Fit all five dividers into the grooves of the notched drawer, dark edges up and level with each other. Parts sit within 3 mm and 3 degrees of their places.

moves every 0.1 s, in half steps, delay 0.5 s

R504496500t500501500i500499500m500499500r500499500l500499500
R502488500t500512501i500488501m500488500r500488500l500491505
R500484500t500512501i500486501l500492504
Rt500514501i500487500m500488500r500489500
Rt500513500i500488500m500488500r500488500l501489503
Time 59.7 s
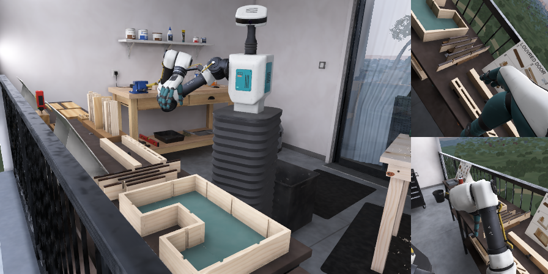C516 R466560597500600500451500413096t515488623i521606624m504606625r487607622l472604602e450567666

R504496500t500513500i500488500m500488500r500488500l500487502
Rt500512500i500488500m500488500r500489500l500488501
Rt500511500i500488500m500488500r500488500l500493499
Rt500510500i500488500m500488500r500488500l500492499
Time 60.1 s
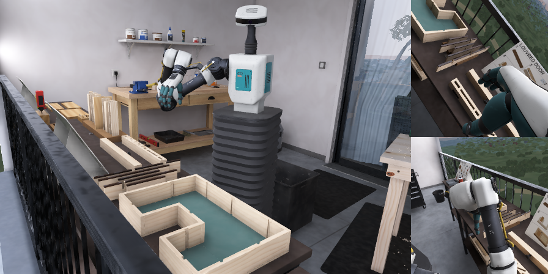C516 R466559597500600500451500413073t515503625i521589625m504592625r488593622l473593608e450566665

R504496500498500500500t500509500i500488500m500488500r500488500l500490500
Rt500509500i500495500m500489500r500488500l500489500
R504496500t500509500i500495500m500494500r500494500l500496500
Rt500504500m500496500r500496500l500496500
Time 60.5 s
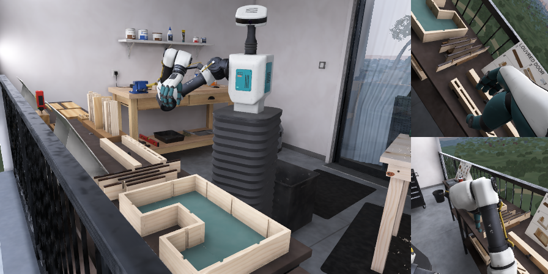C516 R466559597500600500451500413045t515516625i521575625m504578625r488579622l473579610e450566665

R504496499t500502499
Rt501511497i500493498m500496499
Rt500504499i500498499m500499499
R504488500t501509498i500496499m500497499e497488508
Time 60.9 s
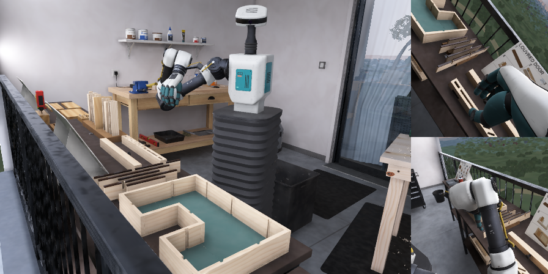C516 R466559597501600499451499413020t515529625i521564626m504564626r488565622l473568609e449566666

R504474500t499495501i500504501m500501500e499476508
R504460499i500503501e501462510
R504450499t499494502m500502501e503452508
R504442500e501448504
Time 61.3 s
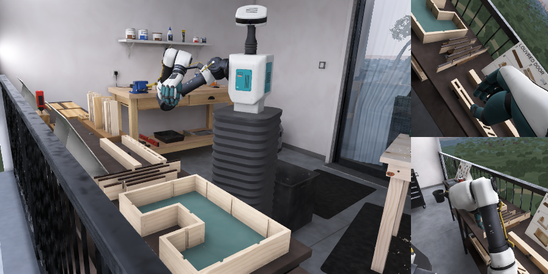C516 R466558597501600499451499413009t516536623i521559624m504561625r488563622l473565609e449566666

R504442500e499446506
R502446498e501450508
R502452498e501454510
R504454499e501454510
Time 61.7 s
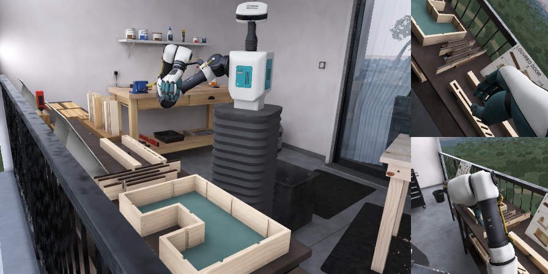C516 R466549597501600499451499413016t515531624i521562625m504562625r488563622l473565609e450559665

R504456499e501456510
R504458499e501456510
R502464498e502458516
R502476498e499468520
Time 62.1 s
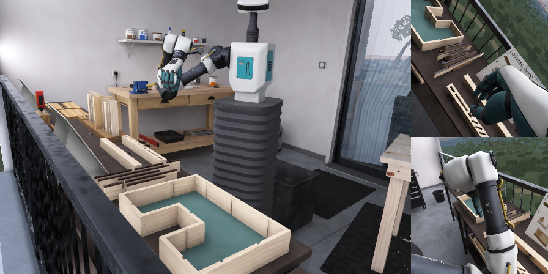C516 R466540597501600499451499413016t515531625i521562625m504563626r488563622l473565609e451549665

hold
R504498500
hold
hold
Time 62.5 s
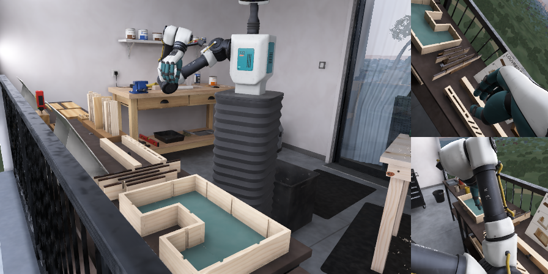C516 R466531597501600499451499413016t515531625i521562625m504563626r488563622l473565609e452540665

hold
hold
B503503500
B506509501
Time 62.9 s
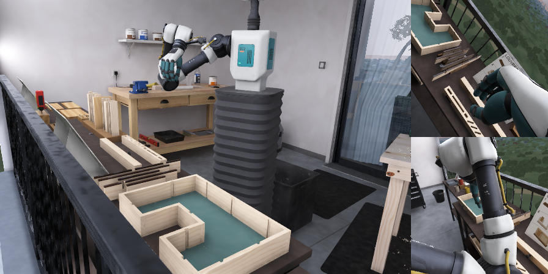C516 R466530597501600499451499413016t515531625i521562625m504563626r488563622l473565609e452538667

B511514501
B515519501
B519525502
B522530502
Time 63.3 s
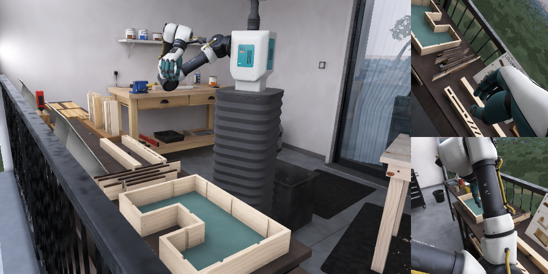C516 R466530597501600499451499413016t515531625i521562625m504563626r488563622l473565609e452538666

B525534502
B529538503
B532542503
B534546503
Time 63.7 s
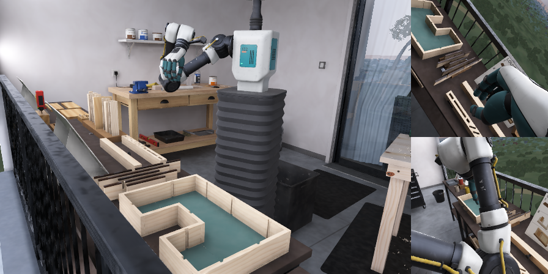C516 R471530588501600499451499413016t515531625i521562625m504563626r488563622l473565609e457539655

B537549503
B539552504
B541554504
B543557504
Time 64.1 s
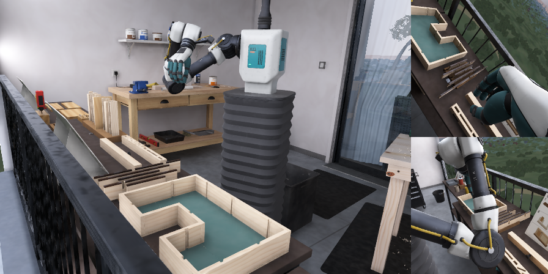C516 R481530566501600499452499412016t515531625i521562625m504563626r488563622l473565609e465539637

B544558504
B544558504
B544559504
B544559504
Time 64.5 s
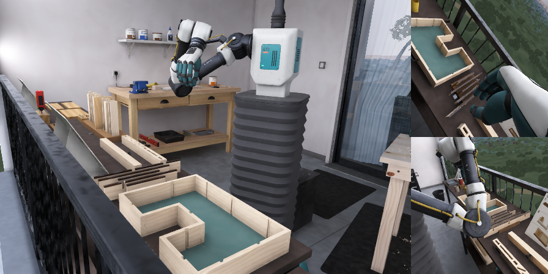C516 R493530539501600499453499412016t515531625i521562625m504563626r488563622l473565609e476539610

B544558504
B544558504
B542556504
B540553504
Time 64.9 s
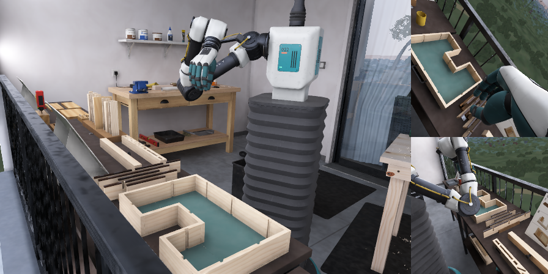C516 R505530512501600499454499411016t515531625i521562625m504563626r488563622l473565609e489538581

B538550504
B536548503
B533544503
B531541503
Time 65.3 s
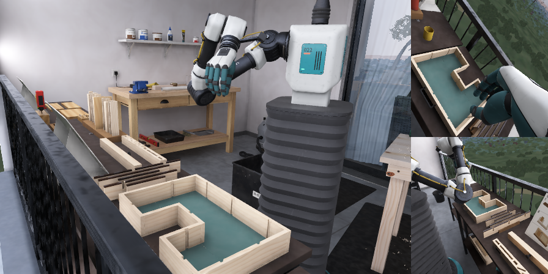C516 R519530483501600499455500411016t515531625i521562625m504563626r488563622l473565609e502538552

B528537503
B524532502
B521528502
B516522501
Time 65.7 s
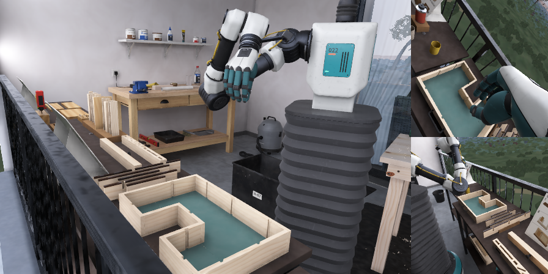C516 R531530459501600499456500410016t515531625i521562625m504563626r488563622l473565609e513538528

B513517501
B509512501
B505507500
hold
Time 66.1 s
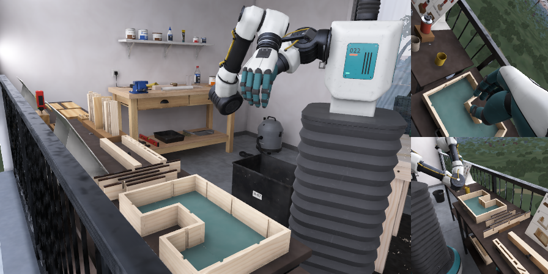C516 R541530440501600499456500410016t515531625i521562625m504563626r488563622l473565609e521538511

hold
hold
hold
hold
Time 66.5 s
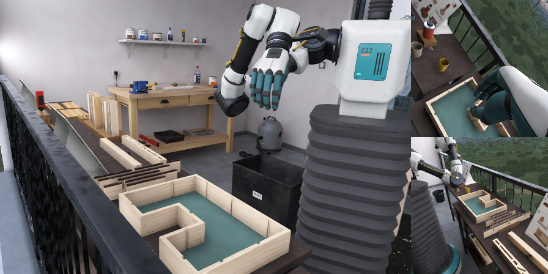C516 R543530435501600499456500410016t515531625i521562625m504563626r488563622l473565609e524538505

hold
hold
R502498498
R504498497498500498500
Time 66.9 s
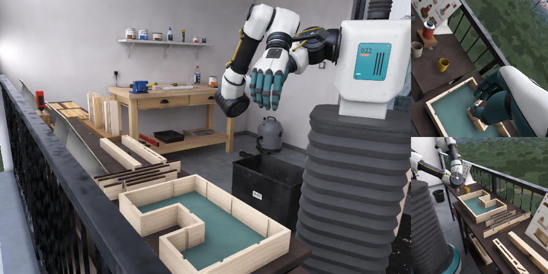C516 R543530436501600499456499410016t515531625i521562625m504563626r488563622l473565609e524538504

R507500493497500494500
R507500489495502491500
R508502485493502491500
R512502483491502489500
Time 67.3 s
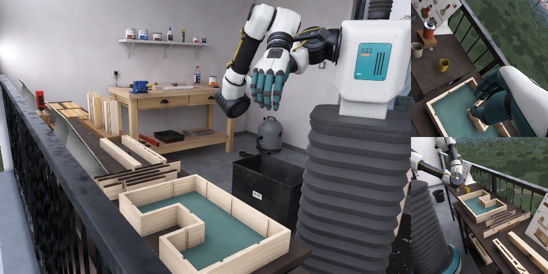C516 R543530436501600499456499410016t515531625i521562625m504563626r488563622l473565609e525538504

R512502481492502487500
R513502479490502485500
R513502477488502482500
R515502476486504480500
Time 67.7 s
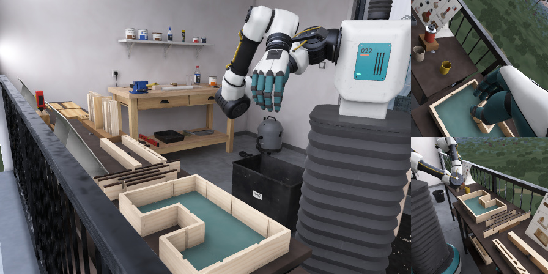C516 R544531433506600495456499410016t515531625i521562625m504563626r488563622l473565609e525539505

R515502474487504478500
R516500472485506476500
R516498470485508472500
R516498470484508468500
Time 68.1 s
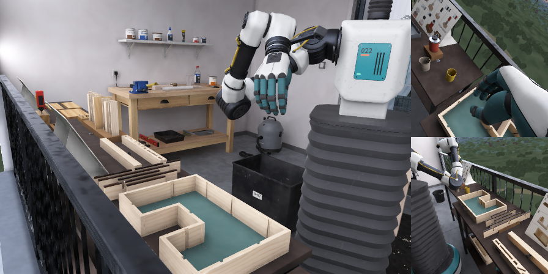C516 R547532429518598488454497411016t515531625i521562625m504563626r488563622l473565609e526541507

R514498469484508466500
R510496471482510466500
R508494469481514461500
R504492468481516459500
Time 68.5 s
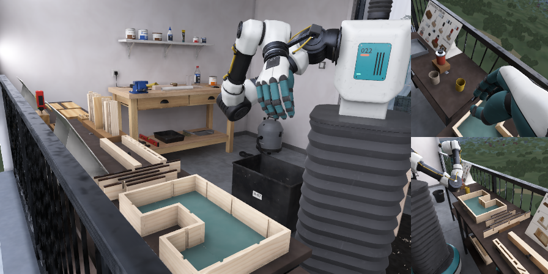C516 R550532423534591477450497414016t515531625i521562625m504563626r488563622l473565609e527543509

R500490470481516457500
R494490471482518453500
R487488474482520451500
R479488475480522449500
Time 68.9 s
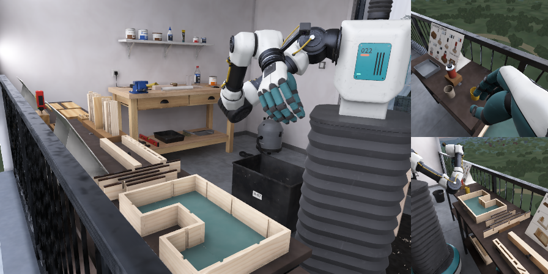C516 R553531415557573461442502419016t515531625i521562625m504563626r488563622l473565609e528545514

R470490478480524447500
R460492481479526445500
R449494486479528445500
R438498492479532445500
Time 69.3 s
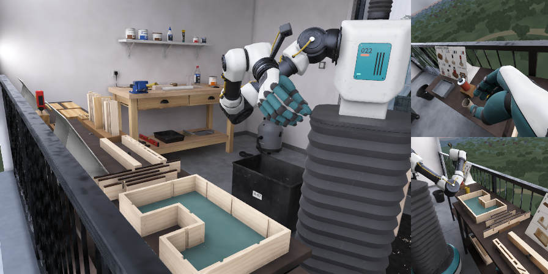C516 R551528408571544445434514426016t515531625i521562625m504563626r488563622l473565609e530547518

R430502499479534445500
R419506506477536443500
R409514515475538442500
R402522526475540442500
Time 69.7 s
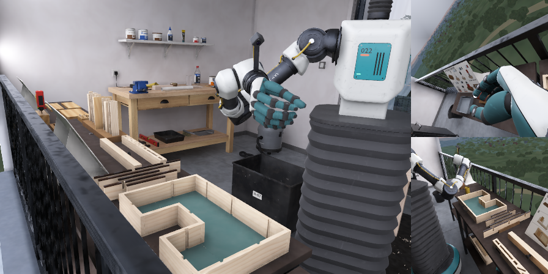C516 R543526404570510429430529435016t515531625i521562625m504563626r488563622l473565609e533550524

R395530537475542444500
R391536549472544448500
R387546564472548450500e518504533
R385552580470550450500
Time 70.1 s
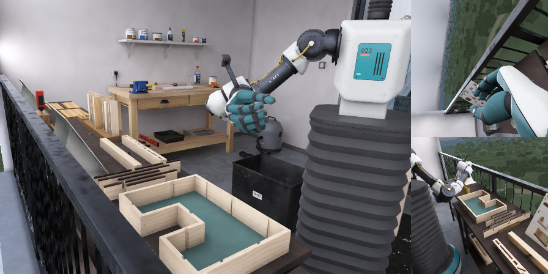C516 R521527405541468414432552448016t515531625i521562625m504563626r488563622l473565609e536551531

R387556597468552452500
R387560613464556453500
R389562629459558455500
R391562646451562454500
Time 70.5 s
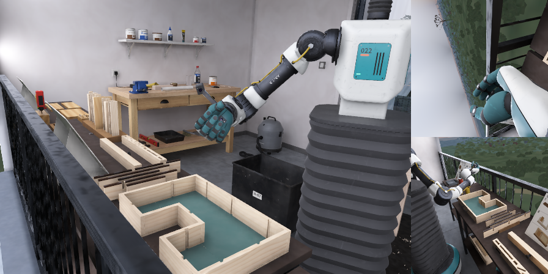C516 R498534415501446416439566457016t515531625i521562625m504563626r488563622l473565609e539552538

R398560653443562455500
R406556654433562455500
R420544639428556461500
R434540623428550467500
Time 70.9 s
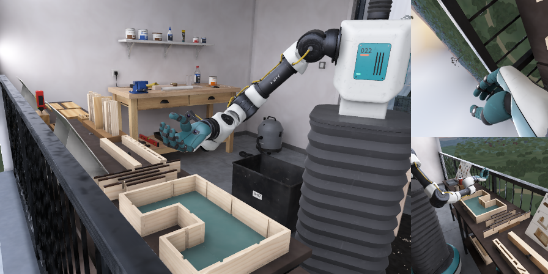C516 R471546440451436441448576461016t515531625i521562625m504563626r487563622l473565609e541550546

R444536610425548470500
R454534593422546476500
R462532580422544480500
R469530571423542484500
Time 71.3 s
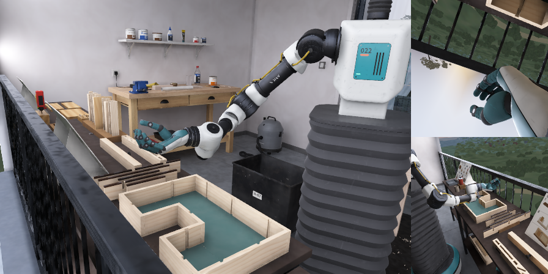C516 R447560478416447507452569445016t515531625i521562625m504563626r487563622l473565609e542549549

R474528561423542488500
R479528552424542493500
R482528546426542495500
R487528541430542497500
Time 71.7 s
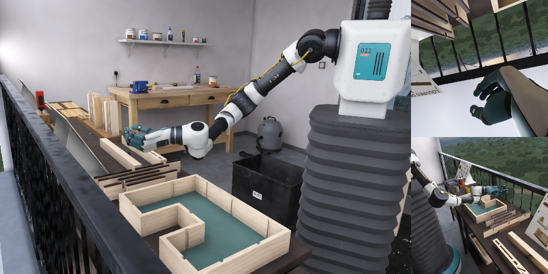C516 R438568498418475551443547432016t515531625i521562625m504563626r487563622l473565609e539548547

R492526535432544499500
R494526530436544500500
R497524526439544502500
R499522524443544503500
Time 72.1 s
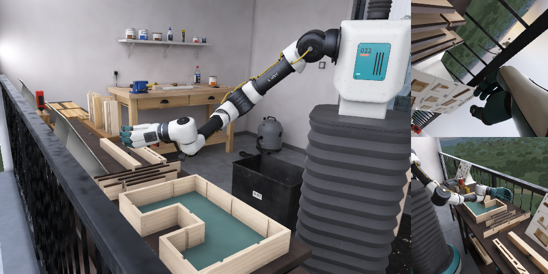C516 R434577511438517577424514436016t515531625i521562625m504563626r487563622l473565609e536546544

R501518520447544503500
R502516516449544506500
R504516513453544506500
R504514513457542505500
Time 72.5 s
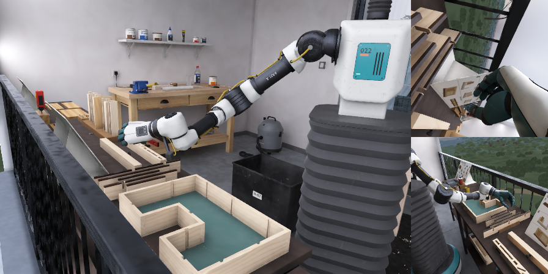C516 R433586519466559574406487468016t515531625i521562625m504563626r487563622l473565609e533545542

R505512509459542505500
R507510509463540505500
R507508507465540506500
R505506505469538504500
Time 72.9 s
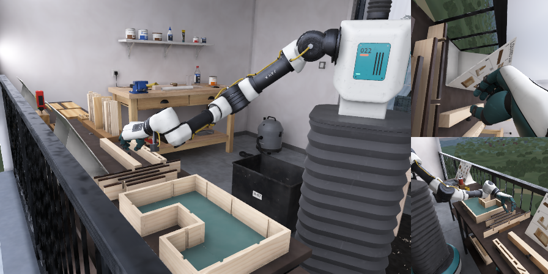C516 R433591522486582555403479507016t515531625i521562625m504563626r487563622l473565609e531543540

R506506503473536503500
R508506503475534503500
R508504503477530503500
R508504503479528503500
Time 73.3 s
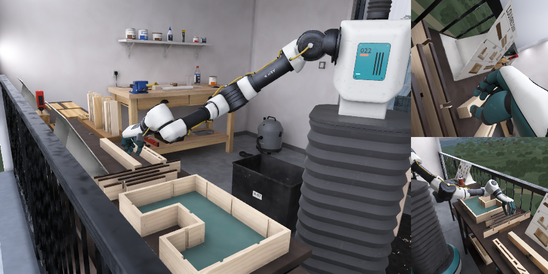C516 R434595523496594533410482541016t515531625i521562625m504563626r487563622l473565609e529541539

R508502501482526502500
R506500501486524502500
R506498501488520502500
R508500501490518501500
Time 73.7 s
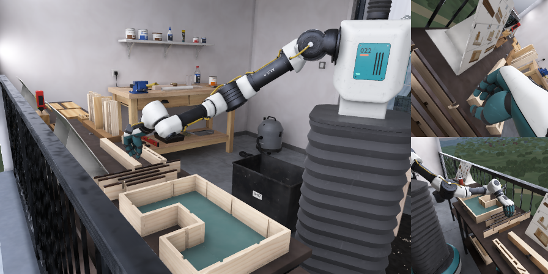C516 R435597523500598518422489561016t515531625i521562625m504563626r487563622l473565609e528540537

R506498501492514501500
R506498499492512501500
R504496499494508501500
R504496500498504500500
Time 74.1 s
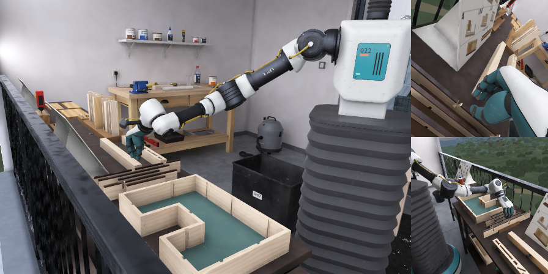C516 R436598523500600506434496575016t515531625i521562625m504563626r487563622l473565609e527539536

R504496500500502500500
hold
R504496499
hold
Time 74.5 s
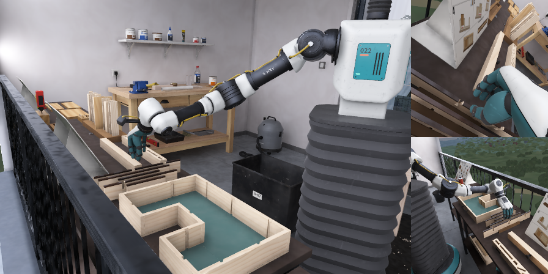C516 R437599523500600500441500581016t515531625i521562625m504563626r487563622l473565609e526538536

hold
R504506500
R504520500
R504534502
R504542502
R504540500
